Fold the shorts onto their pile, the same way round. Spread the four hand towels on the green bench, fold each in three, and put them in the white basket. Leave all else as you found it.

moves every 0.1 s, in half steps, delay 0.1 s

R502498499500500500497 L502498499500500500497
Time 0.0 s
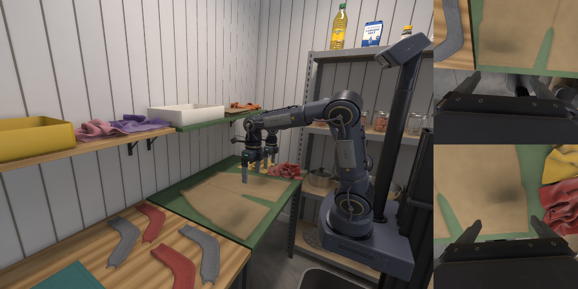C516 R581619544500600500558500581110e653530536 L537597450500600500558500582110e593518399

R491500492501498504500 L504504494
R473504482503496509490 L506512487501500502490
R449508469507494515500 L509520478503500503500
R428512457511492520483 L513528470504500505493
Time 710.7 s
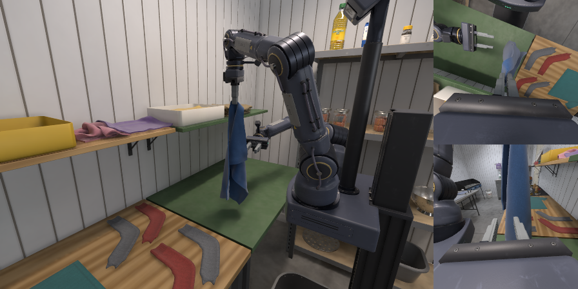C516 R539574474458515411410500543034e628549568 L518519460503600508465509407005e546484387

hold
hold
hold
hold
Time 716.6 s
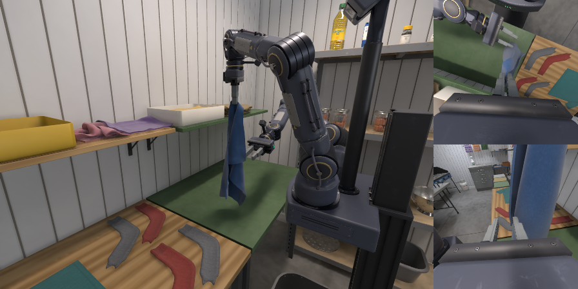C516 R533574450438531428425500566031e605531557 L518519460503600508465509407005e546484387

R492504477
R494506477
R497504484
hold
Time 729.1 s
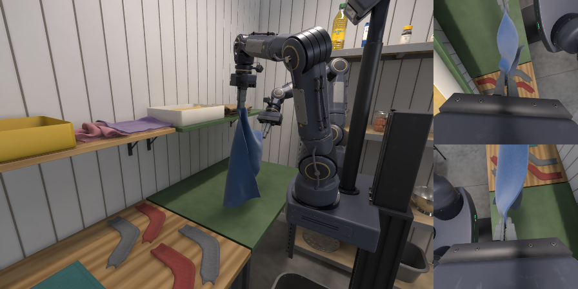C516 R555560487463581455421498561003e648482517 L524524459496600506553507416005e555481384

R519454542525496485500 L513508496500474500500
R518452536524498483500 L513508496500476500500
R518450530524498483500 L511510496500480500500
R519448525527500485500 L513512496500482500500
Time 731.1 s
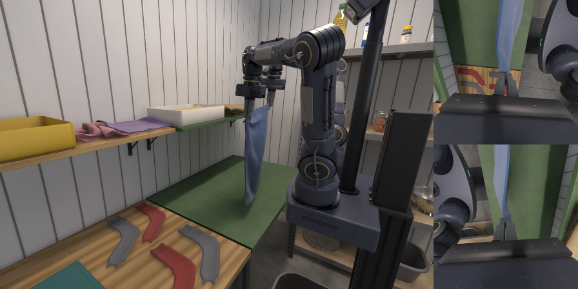C516 R565526504494600504419493558003e644481516 L531533457494600504581507442005e560480381

hold
hold
hold
hold
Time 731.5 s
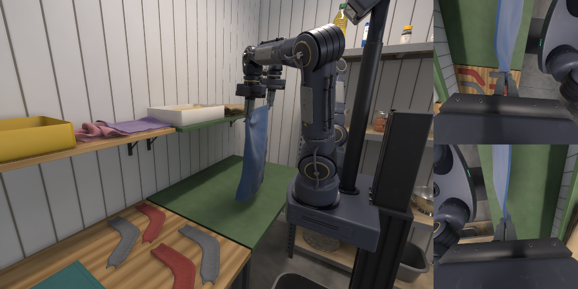C516 R565526504494600504419493558003e644481516 L532533458494600504581507442005e560480381

hold
hold
hold
hold
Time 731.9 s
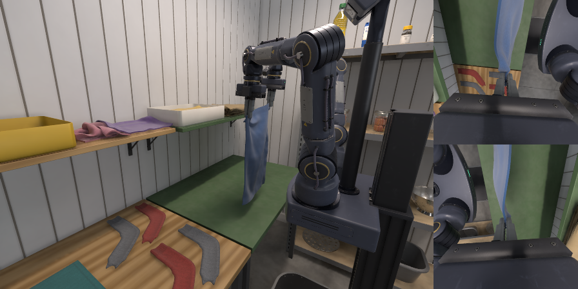C516 R565526504494600504419493558003e644481516 L532533458494600504581507442005e560480381

hold
hold
hold
hold
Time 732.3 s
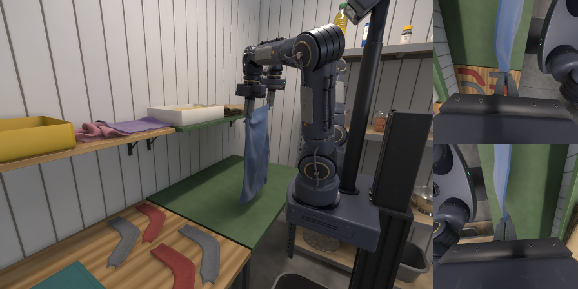C516 R565526504494600504419493558003e644481516 L532533458494600504581507442005e560480381

hold
hold
hold
hold
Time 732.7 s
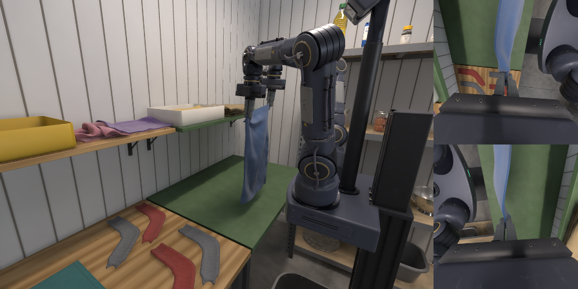C516 R565526504494600504419493558003e644481516 L532533458494600504581507442005e560480381

hold
hold
hold
hold
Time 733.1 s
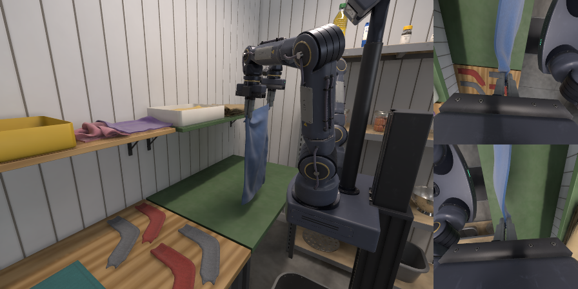C516 R565526504494600504419493558003e644481516 L532533458494600504581507442005e560480381

hold
hold
hold
hold
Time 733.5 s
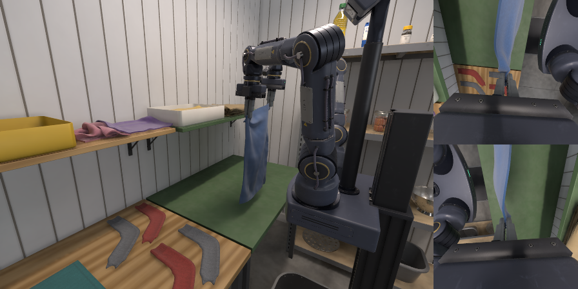C516 R565526504494600504419493558003e644481516 L532533458494600504581507442005e560480381

hold
hold
hold
hold
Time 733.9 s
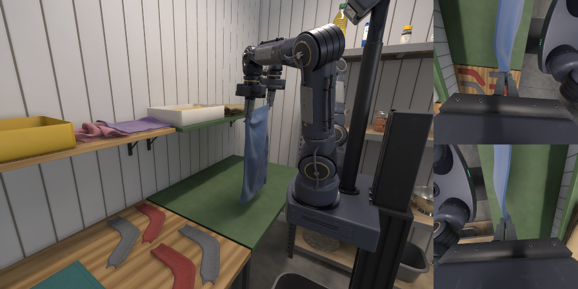C516 R565526504494600504419493558003e644481516 L532533458494600504581507442005e560480381

hold
hold
hold
hold
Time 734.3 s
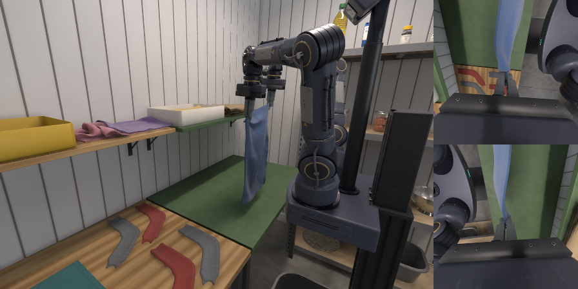C516 R565526504494600504419493558003e644481516 L532533458494600504581507442005e560480381

R503498497 L503498497
R515502493500498500500 L511502490
R527508487 L523508482
R543512477499500498500 L538514470499498498500
R554516471 L549516463
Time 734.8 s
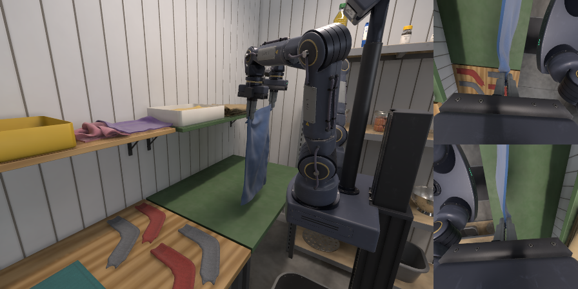C516 R568527502494600504419493558003e647480514 L534534455494600504581507442005e563480380

R557520468497500499500 L554518459497500499500
R556520466497498499500 L554520459497500499500e572502476
R554518465 L552520461
R555518462499500498500 L555518462499498498500
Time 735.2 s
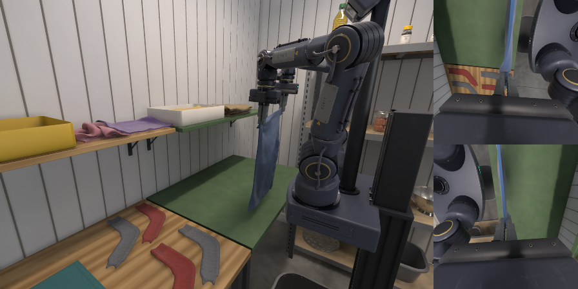C516 R580531496495600503418494557003e658480508 L545539447495600503582506443005e577480374

R557518462 L557518462499500496500
R555518462497500497500 L555518462
R555520462496500495500 L552520461496500495500
R549524464496500495500 L549524464496500495500
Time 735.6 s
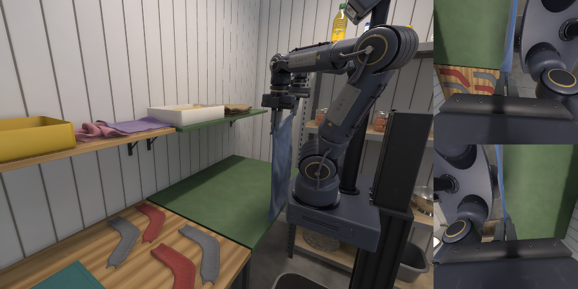C516 R591535488497600502418496558003e669481501 L557543439497600503582504442005e591483369

R534538476496500495500 L534538476496500495500
R519552487e514504485 L521552487
R507550496 L507550496
R502538499 L501538497
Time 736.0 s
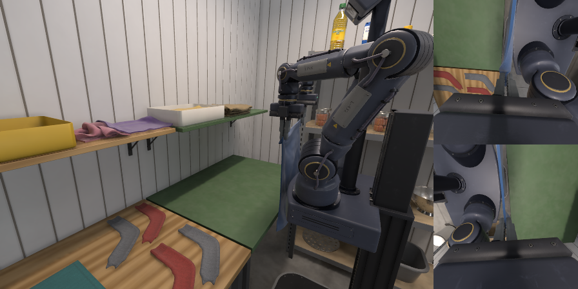C516 R598544484500600500418500558003e674483497 L563552435500600500582500442005e597485365

R500520500 L500520500
hold
hold
hold
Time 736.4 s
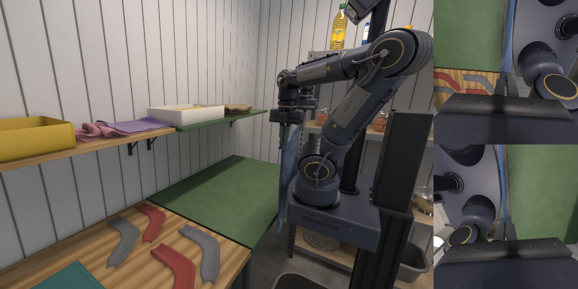C516 R597548484500600500418500558003e674483496 L563555435500600500582501442005e597485365

hold
hold
R499500503 L498500501
hold
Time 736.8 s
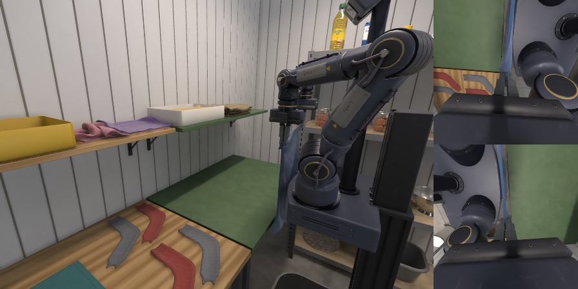C516 R597548484500600500418500558003e674483496 L563555435500600500582501442005e597485365

R498500501 L498500501
hold
hold
hold
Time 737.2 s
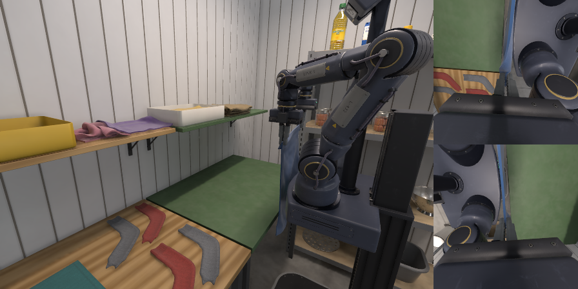C516 R597548484500600500418500558003e674483497 L563555435500600501582501442005e596485365

hold
hold
hold
hold
